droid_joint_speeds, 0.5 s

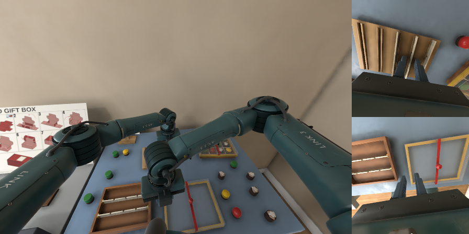R joints 91 15 -100 122 -95 81 -79, 287 0 91, 0 0 -100, 10 -99 0, 22. L joints 82 -2 -98 53 -93 79 -119, 541 -31 35, 1 0 -100, 10 -99 0, 22. Torso joints 351. Base. Camera 117 -12 519, 83 -11 -55, -13 -99 0

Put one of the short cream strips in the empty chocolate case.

[0.00, 0.00, 0.00, 0.00, 0.00, 0.00, 0.00, 0.80, 0.00, 0.00, 0.00, 0.01, 0.00, 0.00, 0.01, 1.00, 0.000, 0.000, 0.000, 0.000]
